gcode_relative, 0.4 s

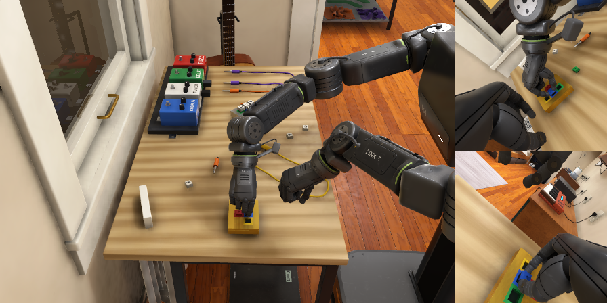R 568 131 40, 0 -1 -100, 2 100 -1, 4, tips 13 26 104, 13 49 105, 6 37 55, -8 33 50, -18 33 45. L 467 173 127, 0 0 -100, -100 4 0, 13, tips 12 -21 105, 13 -57 105, 6 -37 62, -8 -34 55, -18 -33 50. Base. Camera 580 838 801, 4 -78 -63, -100 -4 -1

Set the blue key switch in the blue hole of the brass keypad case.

T1 G91 G1 X-0.1 Y0.2 Z-3.7 A0.0 B0.0 C0.0 S0.0
T2 G91 G1 X0.0 Y0.0 Z0.0 A0.0 B0.0 C0.0 S13.0
